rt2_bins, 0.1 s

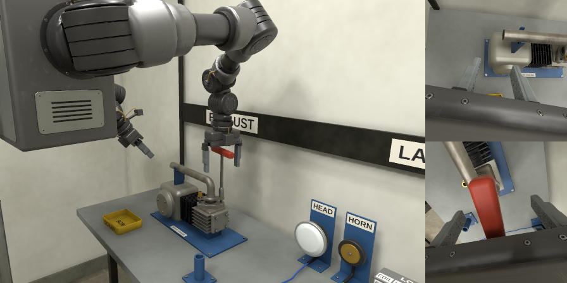R 551 -88 260, 1 0 -100, 97 -26 1, 110. L 464 211 263, 61 -19 -77, -29 -96 0, 50. Camera -176 -733 561, 71 67 -22, 69 -72 1

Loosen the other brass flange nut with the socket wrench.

0 133 128 134 131 120 128 0 128 128 128 128 128 128 139
